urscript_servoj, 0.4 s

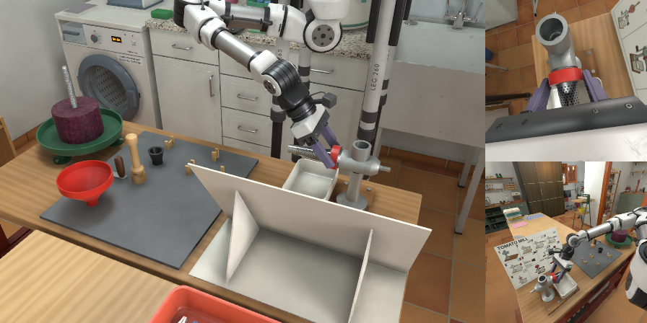R joints 69 100 -97 139 -67 44 -31, 554 136 980, -3 62 -79, 100 0 -3, 58. Torso joints 689. Base. Camera 1400 291 1558, -74 -34 -58, -41 91 -1
servoj([1.1997, 1.7529, -1.6880, 2.4183, -1.1722, 0.7662, -0.5462])
rq_move(122)
set_torso([0.689])
set_base([0.000, 0.000, 0.0000])

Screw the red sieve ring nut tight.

servoj([1.0842, 1.6496, -1.7143, 2.1788, -0.8271, 1.0542, -0.5892])
rq_move(144)
set_base([0.000, 0.000, -0.0001])
